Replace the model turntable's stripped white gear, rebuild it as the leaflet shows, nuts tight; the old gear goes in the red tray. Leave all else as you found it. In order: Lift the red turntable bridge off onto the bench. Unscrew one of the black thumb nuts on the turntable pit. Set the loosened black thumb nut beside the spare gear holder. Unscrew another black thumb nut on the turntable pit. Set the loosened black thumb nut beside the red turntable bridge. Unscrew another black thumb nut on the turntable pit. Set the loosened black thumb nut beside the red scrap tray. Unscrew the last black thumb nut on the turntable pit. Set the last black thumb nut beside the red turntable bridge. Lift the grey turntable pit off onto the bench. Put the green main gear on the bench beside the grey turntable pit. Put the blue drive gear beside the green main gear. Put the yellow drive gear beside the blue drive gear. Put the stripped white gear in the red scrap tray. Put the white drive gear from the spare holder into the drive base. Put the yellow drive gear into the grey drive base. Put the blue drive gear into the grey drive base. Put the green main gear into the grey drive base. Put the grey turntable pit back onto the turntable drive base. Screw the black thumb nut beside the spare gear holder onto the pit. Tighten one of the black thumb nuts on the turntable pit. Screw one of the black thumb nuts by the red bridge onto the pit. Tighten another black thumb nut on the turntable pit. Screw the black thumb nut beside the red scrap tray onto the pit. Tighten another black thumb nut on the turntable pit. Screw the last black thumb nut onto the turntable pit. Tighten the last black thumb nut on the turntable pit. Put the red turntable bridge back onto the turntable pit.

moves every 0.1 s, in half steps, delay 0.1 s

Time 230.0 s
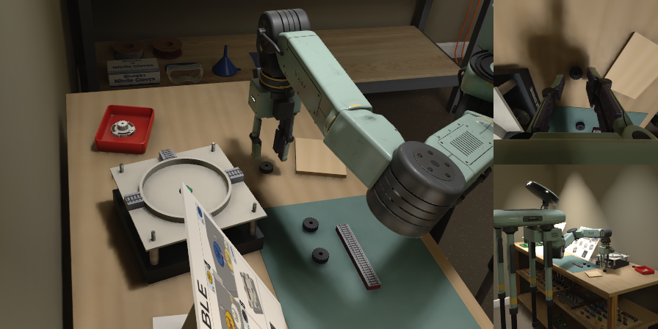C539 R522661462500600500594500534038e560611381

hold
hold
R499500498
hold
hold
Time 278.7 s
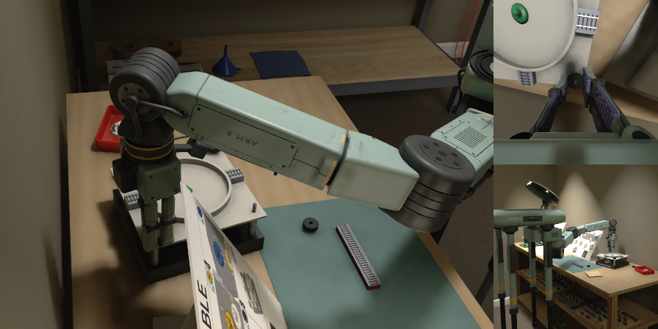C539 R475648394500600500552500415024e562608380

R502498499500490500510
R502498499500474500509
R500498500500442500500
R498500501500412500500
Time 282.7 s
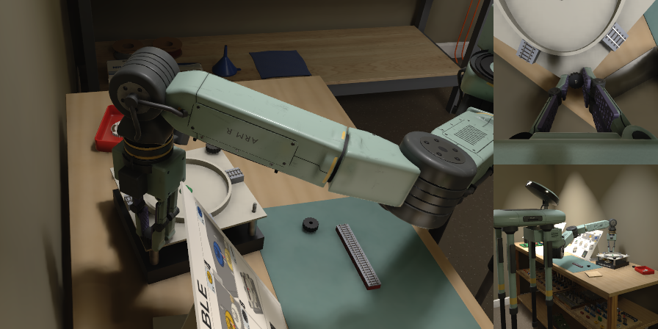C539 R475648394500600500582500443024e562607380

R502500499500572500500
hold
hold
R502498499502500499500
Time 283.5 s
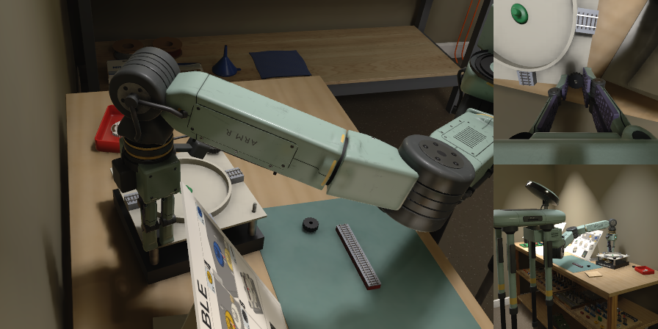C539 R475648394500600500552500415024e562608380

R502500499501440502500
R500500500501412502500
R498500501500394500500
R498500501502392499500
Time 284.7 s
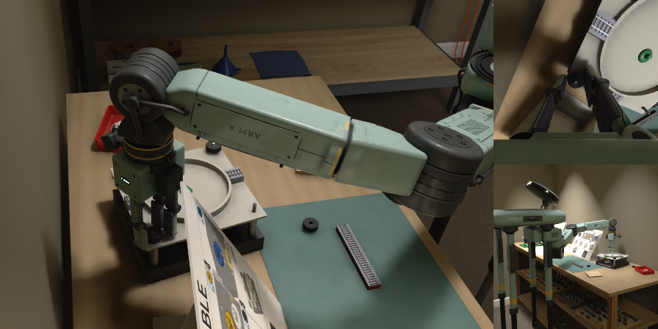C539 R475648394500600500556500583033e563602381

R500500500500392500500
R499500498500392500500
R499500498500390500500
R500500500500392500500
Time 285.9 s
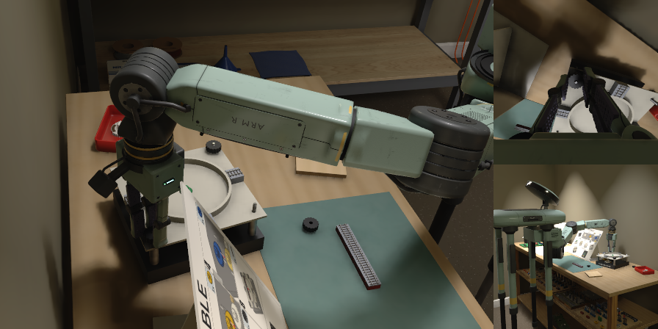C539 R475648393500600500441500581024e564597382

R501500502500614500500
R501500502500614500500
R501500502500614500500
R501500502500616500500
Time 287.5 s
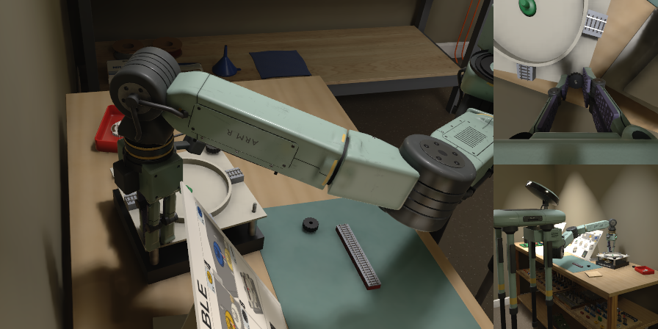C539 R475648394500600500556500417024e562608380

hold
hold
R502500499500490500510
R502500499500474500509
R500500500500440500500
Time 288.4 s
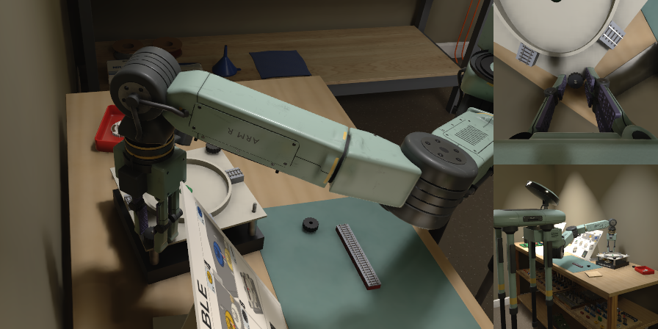C539 R475648394500600500589500455033e562606380

R498500501500392500500
R497500499500392500500
R499500498500390500500
R500498500500392500500
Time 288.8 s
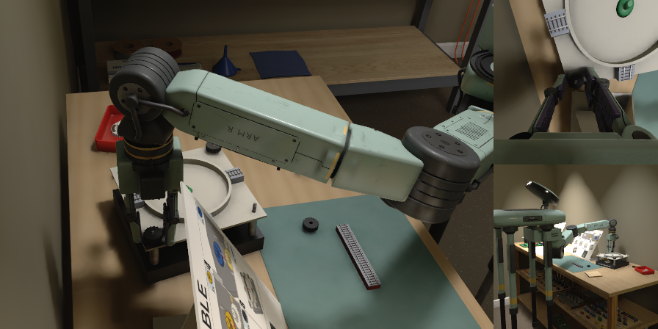C539 R475648394500600500595500530033e562604381

R500500500500392500500
R500500500500392500500
R500500500500394500500
R499500498500392500500
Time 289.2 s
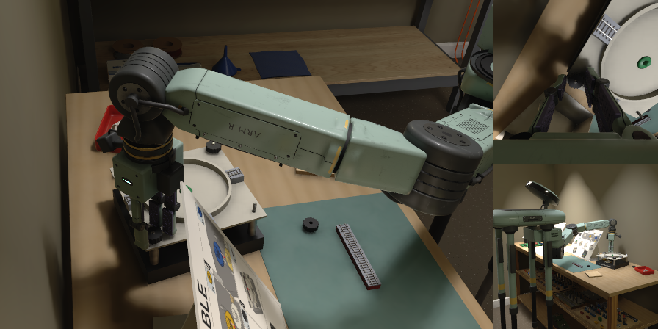C539 R475648394500600500548500588033e563602381

R499500498500390500500
R500500500500392500500
R502500499500392500500
R500500500500392500500
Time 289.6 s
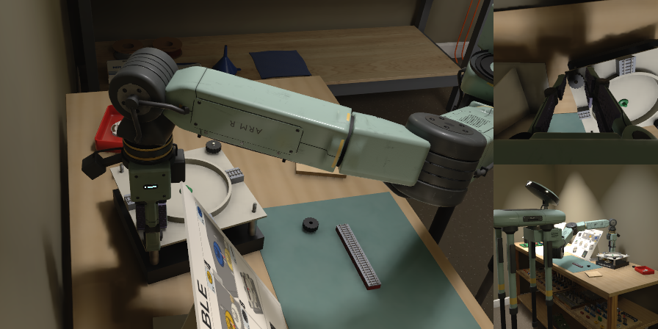C539 R475648393500600500474500597033e563599382

R499500498500398500467e501492504
R500498500500424500500
R502500499500462500500
R500500500500522500500
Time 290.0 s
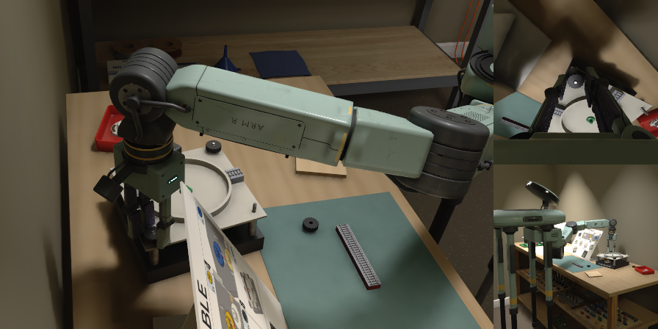C539 R475648393500600500419500559030e564597383

R500500500500574500500
R500500500500604500500
R500500500500608500500
R501500502500608500500
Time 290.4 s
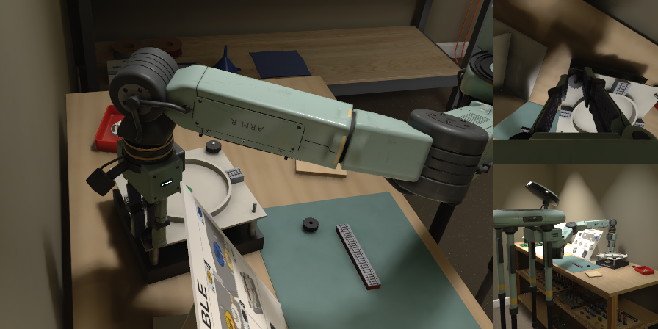C539 R475648393500600500447500584024e564599382

R501500502500604500500
R501500502500606500500
R501500502500606500500
R501500502500606500500
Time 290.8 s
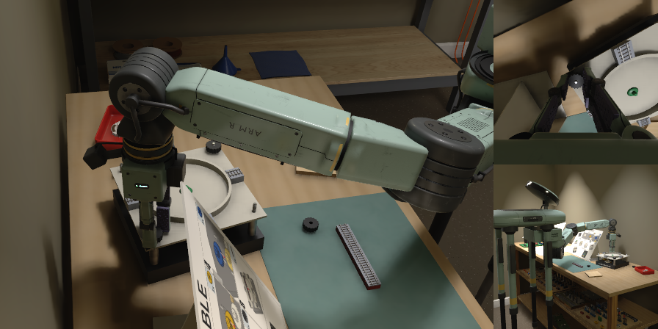C539 R475648394500600500519500598024e563602381

R503500501500610500500
R503500501500610500500
R501500502500612500500
R501500502500612500500
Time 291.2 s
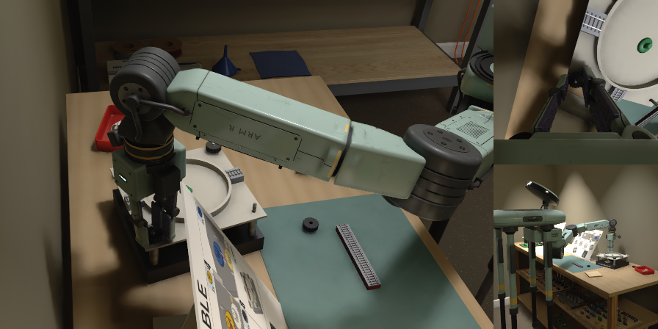C539 R475648394500600500579500561024e563604381

R503500501500604500500
R503500501502568499500
hold
hold
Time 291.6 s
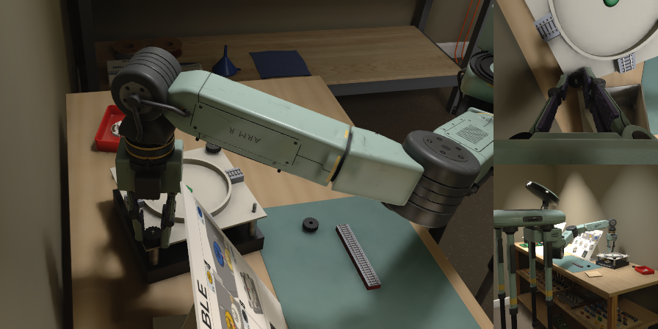C539 R475648394499600500600501500024e563606380

R501500502499504498500
hold
hold
R503500501499502498514
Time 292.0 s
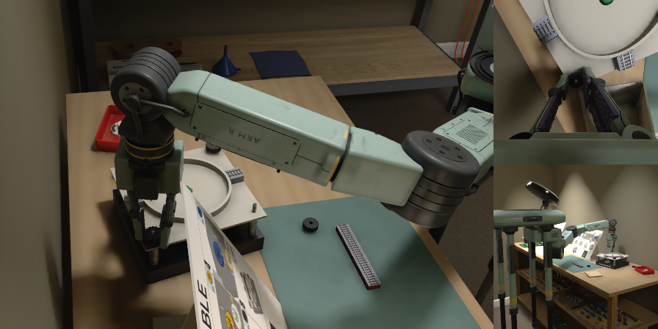C539 R475648394500600500600500497024e562606380

hold
hold
hold
hold
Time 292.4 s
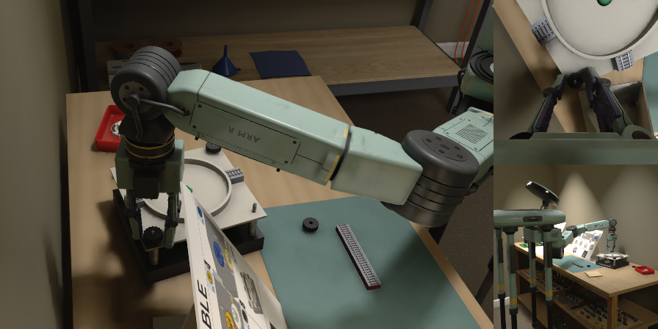C539 R475648394500600500600500496038e562606380

hold
R498496501
R495472510500496500500
R488450529500490500500
R476456562500476500500
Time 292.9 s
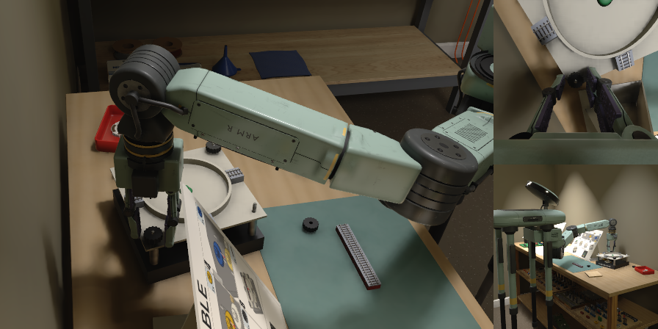C539 R475646394500600500600500497038e562605381

R465482587500464500500
R460496602500458500500
R460498604500458500500
R461498605501458502500
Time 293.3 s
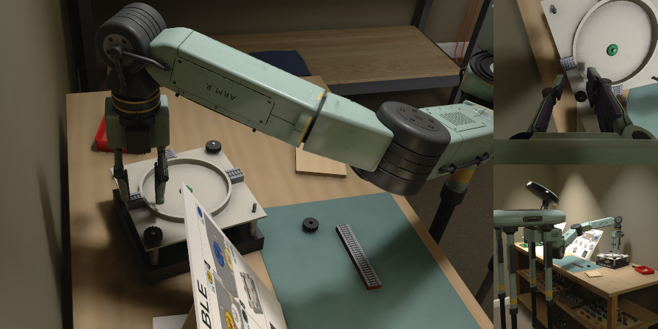C539 R468640410501600500598499519038e553601390

R458502609501456502500
R457504607500456500500
R458510604500456500500
R464528596501454502500
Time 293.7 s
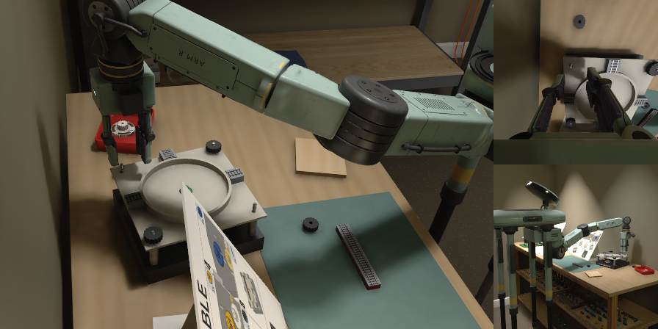C539 R460640432501600500588499548038e543600404

R467550586499452503500
R475574565500454500500
R482584542500460500500
R492572520501466502500
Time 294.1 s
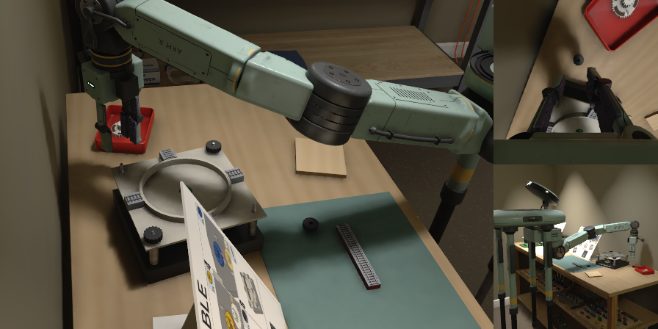C539 R453649450501600500567500574038e535604416

R497552509501472502500
R501530502
R499516498500494500500
R499504498
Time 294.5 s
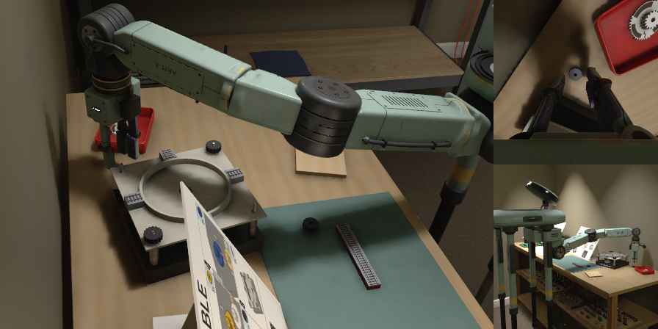C539 R452661453500600500552500586038e534610416

hold
hold
hold
R500518500
R500534500
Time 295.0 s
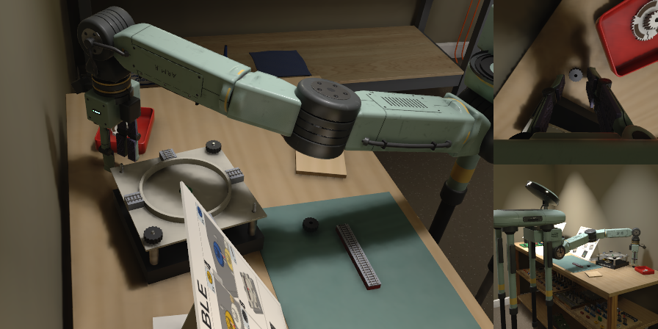C539 R452662452500600500551500586038e534610416

R502538499
R500526500
R500512500
hold
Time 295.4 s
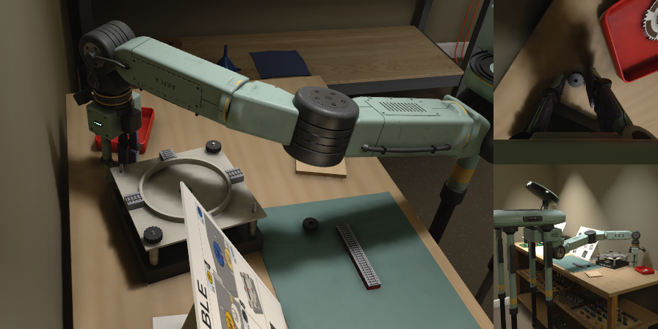C539 R452668452500600500551500586038e534613414

hold
R500500500500500500462
hold
hold
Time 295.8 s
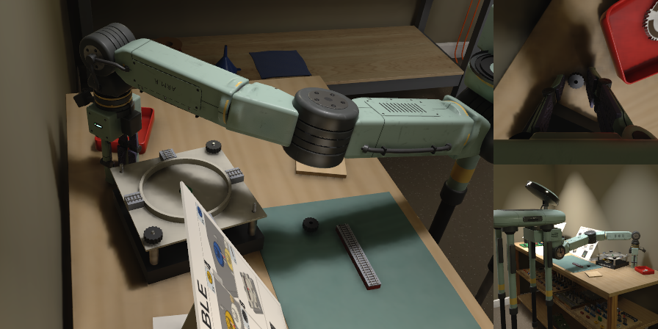C539 R452669452500600500551500586037e534613414

hold
hold
hold
hold
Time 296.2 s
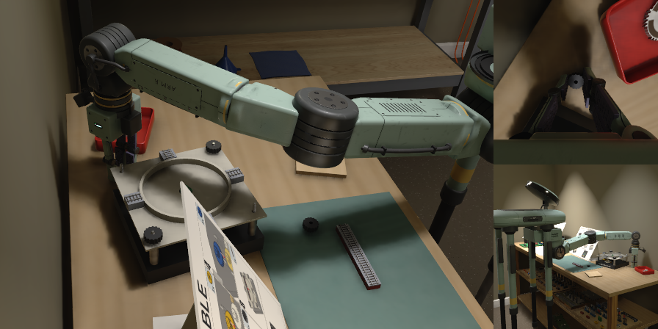C539 R452669452500600500551500586024e534613414

hold
R500498500
R500488500
R500478500
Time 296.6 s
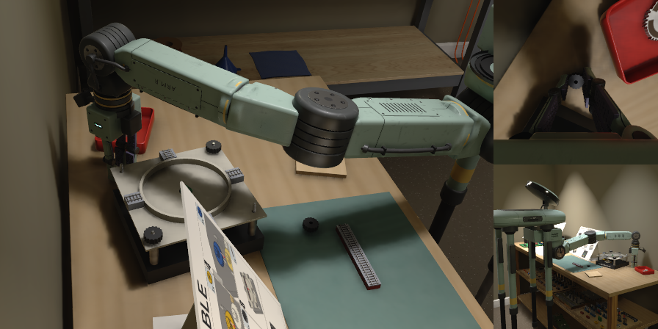C539 R452668452500600500551500586024e534613415

R500472500
R500474500
R500484500
hold
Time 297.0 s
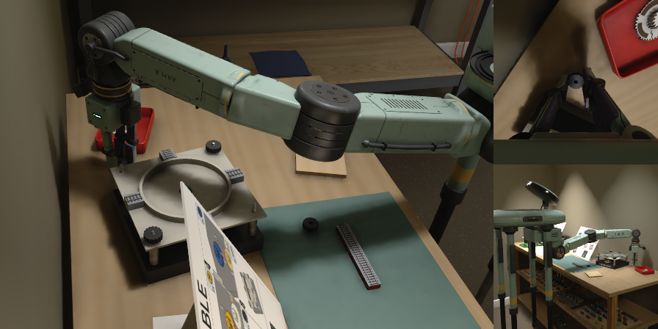C539 R452663452500600500551500586024e534611415

hold
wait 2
R501484496500478500500
R502466493500456500500
R503454491500438500500
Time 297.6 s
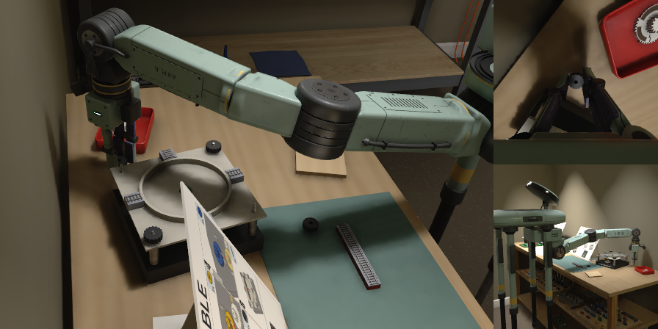C539 R452661452500600500543500590024e534610415

R503456491500428500500
R503458489500422500500
R503458489500422500500
R503460489500422500500
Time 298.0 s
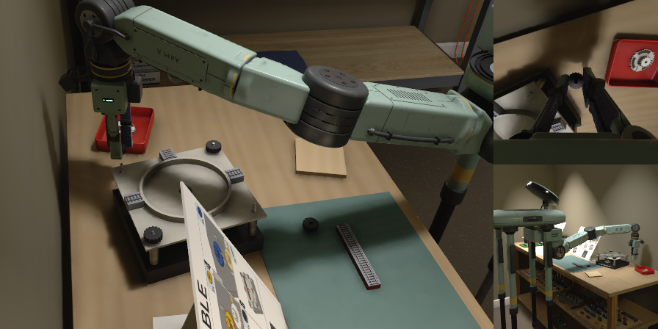C539 R453652450500600500494500600024e535605416

R502460487500422500500
R504462486500424500500
R503462484500422500500
R505464482499422498500
